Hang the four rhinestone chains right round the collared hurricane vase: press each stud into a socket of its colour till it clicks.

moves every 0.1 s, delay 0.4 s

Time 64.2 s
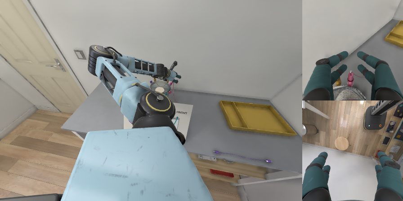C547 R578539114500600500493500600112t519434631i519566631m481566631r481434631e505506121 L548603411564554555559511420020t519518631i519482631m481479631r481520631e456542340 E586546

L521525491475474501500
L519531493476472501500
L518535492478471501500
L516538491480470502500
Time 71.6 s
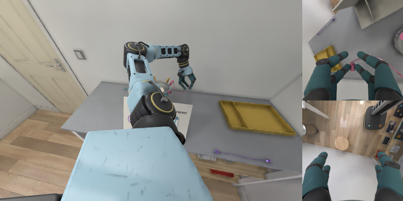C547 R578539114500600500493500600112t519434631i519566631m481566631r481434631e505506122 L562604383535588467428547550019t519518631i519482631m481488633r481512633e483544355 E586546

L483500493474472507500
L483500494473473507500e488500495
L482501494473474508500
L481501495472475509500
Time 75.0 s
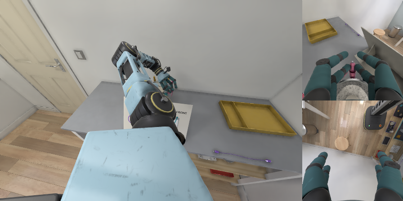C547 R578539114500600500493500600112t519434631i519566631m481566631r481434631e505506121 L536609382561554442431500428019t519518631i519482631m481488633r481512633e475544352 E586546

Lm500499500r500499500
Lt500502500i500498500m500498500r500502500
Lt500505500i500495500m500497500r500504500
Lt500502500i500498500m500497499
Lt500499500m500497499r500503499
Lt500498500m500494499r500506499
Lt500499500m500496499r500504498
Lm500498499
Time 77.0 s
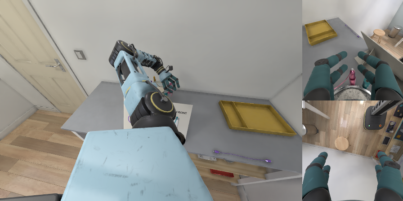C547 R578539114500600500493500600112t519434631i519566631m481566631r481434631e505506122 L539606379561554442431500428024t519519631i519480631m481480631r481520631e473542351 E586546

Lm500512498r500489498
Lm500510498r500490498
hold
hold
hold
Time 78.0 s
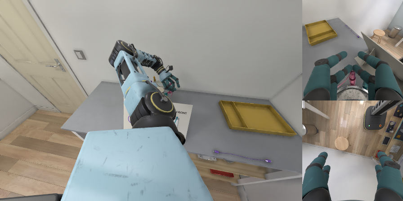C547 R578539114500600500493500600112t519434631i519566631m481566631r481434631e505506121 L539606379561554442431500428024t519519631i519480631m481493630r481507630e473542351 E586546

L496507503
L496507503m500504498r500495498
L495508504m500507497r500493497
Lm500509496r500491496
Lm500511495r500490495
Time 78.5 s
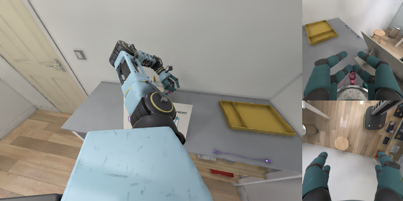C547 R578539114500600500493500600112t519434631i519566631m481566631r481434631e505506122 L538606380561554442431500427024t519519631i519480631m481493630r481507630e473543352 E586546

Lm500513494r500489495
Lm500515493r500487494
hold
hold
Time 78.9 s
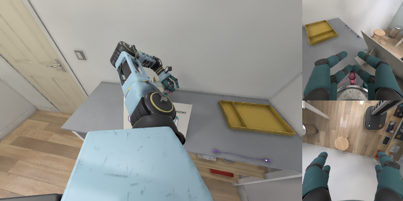C546 R578540114500600500493500600112t519434631i519566631m481566631r481434631e505506123 L538607381561554442431501428024t519519631i519480631m481493630r481506630e473543353 E586546

L497504503t500498500i500503500m500487501r500514501
L500500501m500485501r500516501
L507495500502502500500i500502500m500484501r500517501
L517486497506504498500m500492501r500507501
L531483496513508497500m500500501r500499500
L543483497519512496500m500504500
L553486500524517495500r500497500
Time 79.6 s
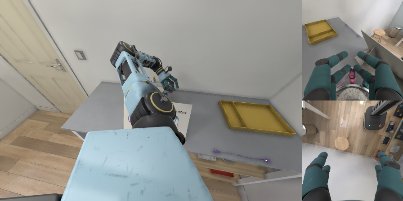C546 R577539114500600500493500600112t519434631i519566631m481566631r481434631e505506122 L538608381561554442431500428020t519518631i519482631m481486631r481514630e473543353 E586546

L559488505527520495500r500498500e528509511
L559491508527521495500
L555492508525520495500
L543494506520517496500
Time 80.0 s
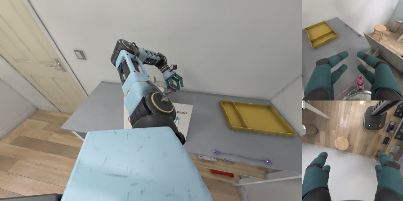C547 R578539114500600500493500600112t519434631i519566631m481566631r481434631e505506121 L546603379558559444426510434019t519517631i519482631m481480631r481520631e475541352 E586546

L531496504515512497500
L517497502509507498500
hold
hold
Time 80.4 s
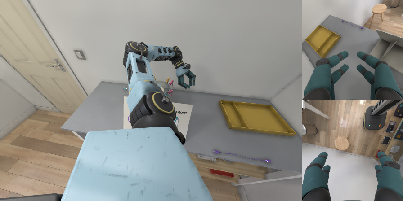C547 R578539114500600500493500600112t519434631i519566631m481566631r481434631e505506121 L564600382549572450414530458019t519517631i519482631m481482631r481518631e485545355 E586546

hold
hold
hold
B501500496
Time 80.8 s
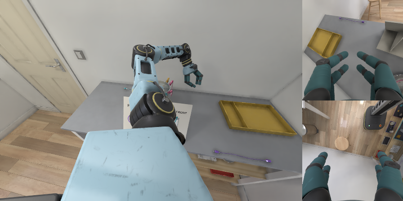C547 R577539114500600500493500600112t519434631i519566631m481566631r481434631e504506122 L572600383545577455411536472019t519517631i519482631m481482631r481518631e491547357 E586546

B503498486
B507496472
B511494458
B514493446
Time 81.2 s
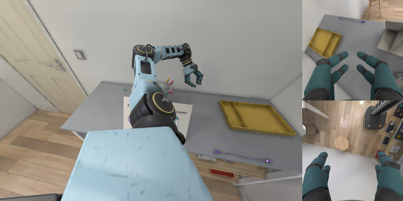C547 R578539114500600500493500600112t519434631i519566631m481566631r481434631e505506121 L572600383546577455411537472019t519517631i519482631m481482631r481518631e491547357 E586546

B516491437
B517490431
B517490428
B517490428
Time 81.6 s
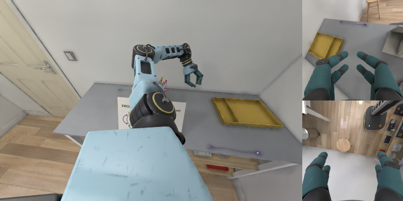C547 R578538113500600500493500600112t519434631i519566631m481566631r481434631e506506121 L573600383546577455411537472019t519517631i519482631m481482631r481518631e492547356 E586546

B517491432
B515492439
B512493450
B509495462
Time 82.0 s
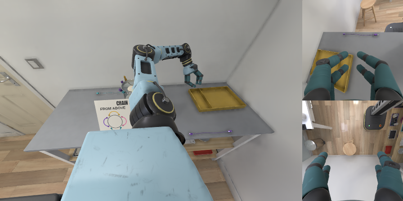C547 R577539113500600500493500600112t519434631i519566631m481566631r481434631e502506120 L572600383546577455411537472019t519517631i519482631m481482631r481518631e495547356 E586546

B506497476
hold
hold
hold
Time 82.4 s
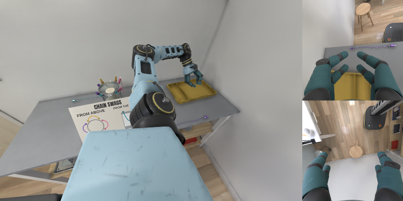C547 R577539114500600500493500600112t519434631i519566631m481566631r481434631e503506121 L572600383546577455411537472019t519517631i519482631m481482631r481518631e493547357 E586546

hold
hold
hold
hold
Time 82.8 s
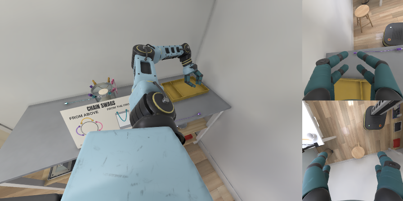C547 R577539114500600500493500600112t519434631i519566631m481566631r481434631e504506122 L572599383546577455411537472019t519517631i519482631m481482631r481518631e490547357 E586546

hold
hold
L494504496499502500500
L489509492499506501500
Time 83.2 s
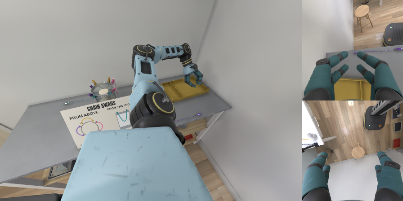C547 R578539114500600500493500600112t519434631i519566631m481566631r481434631e505506121 L572600383546577455411537472019t519517631i519482631m481482631r481518631e491547357 E586546

L480519484497511502500
L472528477496517503500
L465536471496522504500
L461539468497525505500
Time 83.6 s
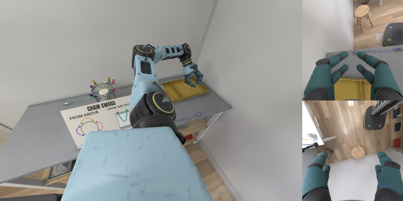C547 R578539114500600500493500600112t519434631i519566631m481566631r481434631e505506121 L572600383546577455411537473019t519517631i519482631m481482631r481518631e491547357 E586546

L462537469499527506500
L465534471502528508500
L469532473503529509500
L471530474504530509500
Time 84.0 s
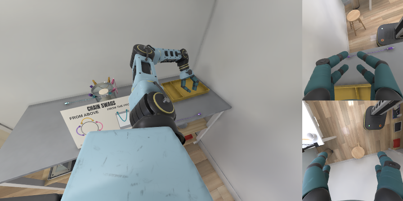C547 R578539114500600500493500600112t519434631i519566631m481566631r481434631e505506122 L565608377536576446407534486019t519517631i519482631m481482631r481518631e490547357 E586546

L473528476503530510500
L474527478503530510500
L476525479502529511500
L477524480502529511500
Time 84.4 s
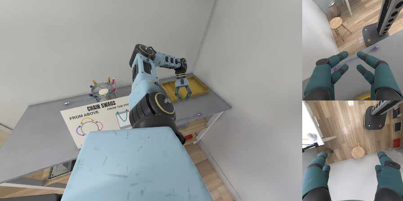C547 R578539114500600500493500600112t519434631i519566631m481566631r481434631e505506122 L553620367512578439405526515019t519517631i519482631m481482631r481518631e491547357 E586546

L480522482501529512500
L481520483501529513500
L483519484500528514500
L484518484499527514500
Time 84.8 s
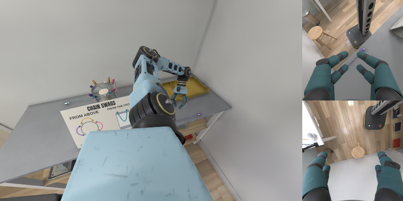C547 R578539114500600500493500600112t519434631i519566631m481566631r481434631e505506122 L544629360484580442413516546019t519517631i519482631m481482631r481518631e494550357 E586546

L485518485497527515500
L485519486495526516500
L487521488493524516500
L490522489493520515500
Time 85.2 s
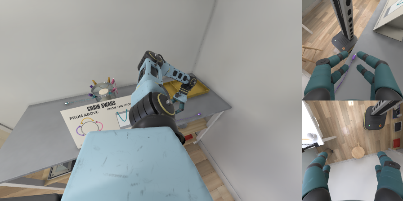C547 R578539114500600500493500600112t519434631i519566631m481566631r481434631e505506122 L537636355456576453430504572019t519517631i519482631m481482631r481518631e500555358 E586546

L493520493493515512500
L495517495495511509500
hold
hold
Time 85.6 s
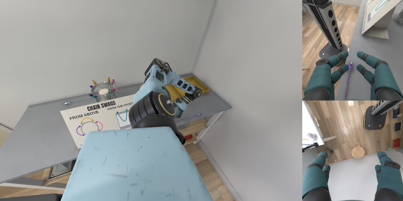C547 R578539114500600500493500600112t519434631i519566631m481566631r481434631e505506122 L532642350432564466454498589019t519517631i519482631m481482631r481518631e508563357 E586546

hold
hold
L499500500
hold
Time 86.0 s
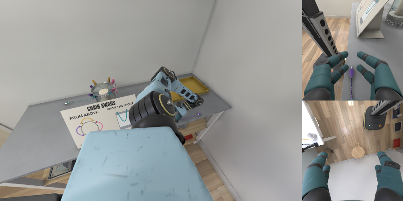C547 R577539114500600500493500600112t519434631i519566631m481566631r481434631e504506122 L530648349420554472467500594019t519517631i519482631m481482631r481518631e514571354 E586546

L500503500499500500500
L500507499e506502498
L500514499
L500521499
L501525499
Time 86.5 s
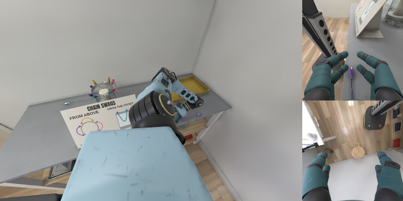C547 R577539114500600500493500600112t519434631i519566631m481566631r481434631e504506122 L530648349420553473468500595019t519517631i519482631m481482631r481518631e515571354 E586546

L500524499
L500520499
L500514499
L499509499
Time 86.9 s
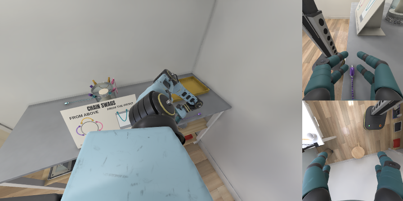C547 R577539114500600500493500600112t519434631i519566631m481566631r481434631e505506122 L530653349420553472468500595019t519517631i519482631m481482631r481518631e517573353 E586546

hold
hold
hold
hold
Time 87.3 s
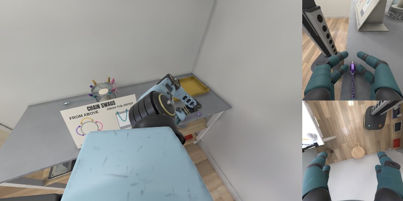C547 R577539114500600500493500600112t519434631i519566631m481566631r481434631e504506122 L530659348420552472468500595019t519517631i519482631m481482631r481518631e520578350 E586546

Lm500508500r500492500
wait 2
Lm500507499r500493500
Lm500510498r500490498
Lm500512497r500488497
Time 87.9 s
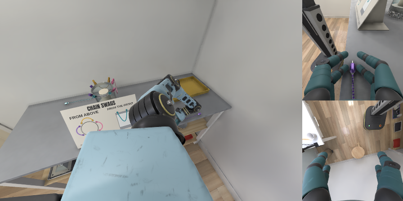C547 R577539114500600500493500600112t519434631i519566631m481566631r481434631e504506122 L530660348420553472468500595019t519517631i519482631m481483631r481517631e521578350 E586546

Lm500514496r500486496
Lm500516494r500484494
Lm500516493r500483493
hold
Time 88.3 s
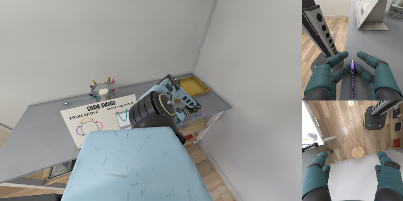C547 R577539114500600500493500600112t519434631i519566631m481566631r481434631e504506122 L530660348420553472468500595019t519517631i519482631m481487633r481513633e521578350 E586546

hold
L499497500
L499492500
L499483501500501498500
L500472503501502496500
L502459504501504492500
L504447506502507488500
L506437508503510483500
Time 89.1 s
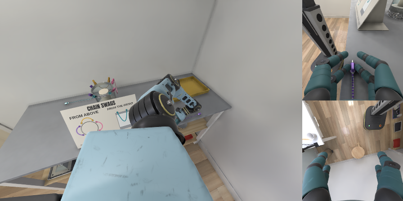C547 R577539114500600500493500600112t519434631i519566631m481566631r481434631e504506122 L530659348420553473468500595019t519517631i519482631m481488633r481513633e520578350 E586546

L507430510505513479500
L509425511506515477500
L509424511507517477500
L510424511508518478500
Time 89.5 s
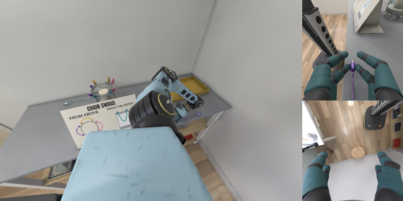C547 R577539114500600500493500600112t519434631i519566631m481566631r481434631e504506122 L531648350423559477472501596019t519517631i519482631m481488633r481513633e513569355 E586546

L510424512509519478500
L509424513509519479500
L506425513509520480500
L502425514510522482500e462472486
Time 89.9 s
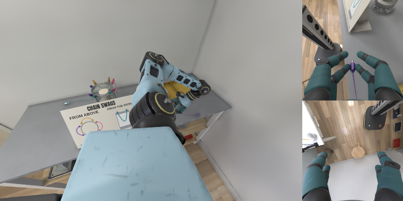C547 R577539114500600500493500600112t519434631i519566631m481566631r481434631e505506122 L534629353436576490485501599019t519517631i519482631m481488633r481513633e498553358 E586546

L497424514510523483500e460465480
L494423514511525485500e458455472
L492423514512526486500e457457466
L492422514513527487500e460470467
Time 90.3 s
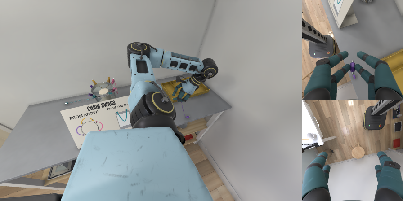C547 R578539114500600500493500600112t519434631i519566631m481566631r481434631e505506122 L538605357457590510506492600019t519517631i519482631m481488633r481513633e485544356 E586546

L492422514514527488500
L492422515515526489500
L492423516517525489500
L492423516518525490500
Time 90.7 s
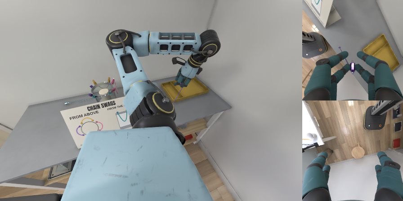C547 R578539114500600500493500600112t519434631i519566631m481566631r481434631e505506122 L538578363483594530531476592019t519517631i519482631m481488633r481513633e472532348 E586546

L492423515520524491500
L493426514520522492500
L493433512519519493500
L495447510516515495500
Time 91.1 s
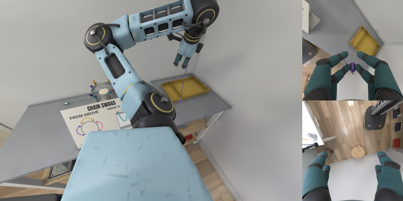C547 R578539114500600500493500600112t519434631i519566631m481566631r481434631e505506122 L537553368506588547551457575019t519517631i519482631m481488633r481513633e461528340 E586546

L496462507512510497500
L498477505507506498500
L499489503504503499500
hold
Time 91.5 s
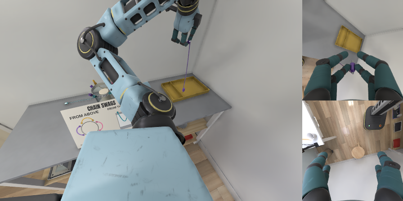C547 R578539114500600500493500600112t519434631i519566631m481566631r481434631e505506122 L535529373527576560562439549019t519517631i519482631m481488633r481513633e457530337 E586546

hold
hold
hold
hold
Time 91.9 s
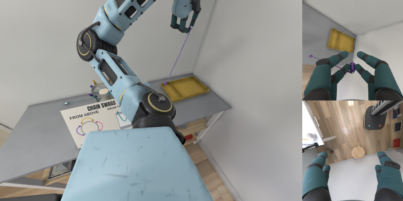C547 R578539114500600500493500600112t519434631i519566631m481566631r481434631e505506122 L535519374535569564564433537019t519517631i519482631m481488633r481513633e457530337 E586546

hold
hold
B499500500
B495500501
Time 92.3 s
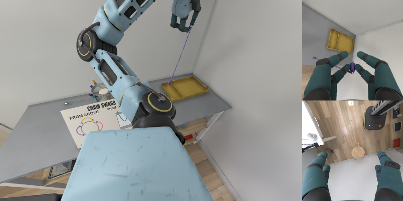C547 R578539114500600500493500600112t519434631i519566631m481566631r481434631e505506122 L535519375535568565564432536019t519517631i519482631m481488633r481513633e457530337 E586546

B488500504
B481501506
B473501508
B466501510
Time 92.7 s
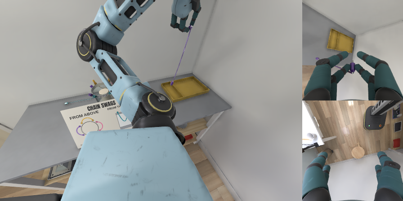C547 R578539114500600500493500600112t519434631i519566631m481566631r481434631e505506122 L535519375535568565564432536019t519517631i519482631m481488633r481513633e456530337 E586546

B459501513
B454502515
B449502516
B444501517
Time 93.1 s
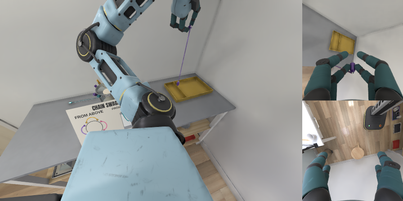C547 R577539114500600500493500600112t519434631i519566631m481566631r481434631e503506122 L534519375535568565564433536019t519517631i519482631m481488633r481513633e455530337 E586546

B440501518
B438502519
B436502520
B434501521
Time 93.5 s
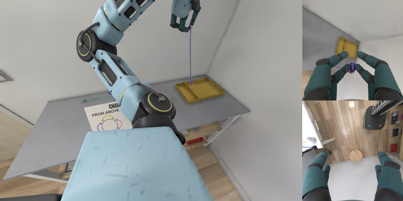C547 R577539114500600500493500600112t519434631i519566631m481566631r481434631e504506122 L534519375535568565564432536019t519517631i519482631m481488633r481513633e456530337 E586546

B433501521
B434502520
B436502520
B438502519
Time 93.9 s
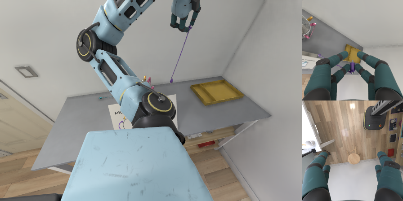C547 R577539114500600500493500600112t519434631i519566631m481566631r481434631e505506122 L534519375535568565564432536019t519517631i519482631m481488633r481513633e457530337 E586546

B441501518
B445501517
B449501516
B455502514
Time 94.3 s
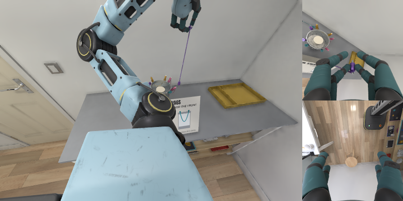C547 R578539114500600500493500600112t519434631i519566631m481566631r481434631e505506122 L535519375535568565564432536019t519517631i519482631m481488633r481513633e457530337 E586546

B461501512
B467501510
B474501508
B482501506
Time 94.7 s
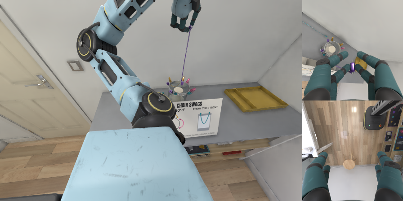C547 R578539114500600500493500600112t519434631i519566631m481566631r481434631e504506122 L535519375535568565564432536019t519517631i519482631m481488633r481513633e454530337 E586546

B490500503
hold
hold
hold
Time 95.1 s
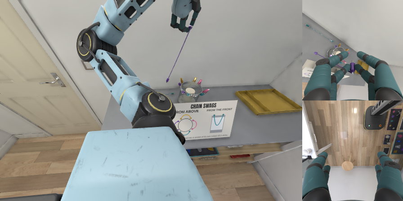C547 R578538114500600500493500600112t519434631i519566631m481566631r481434631e506506122 L535519375535568565564432536019t519517631i519482631m481488633r481513633e458530337 E586546

hold
hold
hold
hold
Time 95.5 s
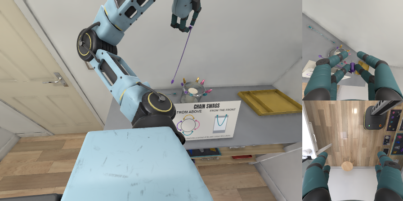C547 R578539114500600500493500600112t519434631i519566631m481566631r481434631e505506122 L535519375535568565564432536019t519517631i519482631m481488633r481513633e457530337 E586546

hold
hold
hold
hold
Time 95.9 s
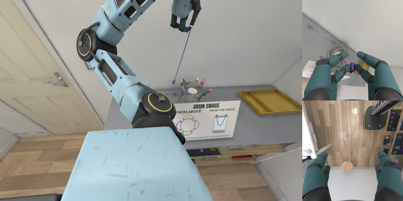C547 R578539114500600500493500600112t519434631i519566631m481566631r481434631e505506122 L535519375535568565564432536019t519517631i519482631m481488633r481513633e457530337 E586546

hold
hold
hold
hold
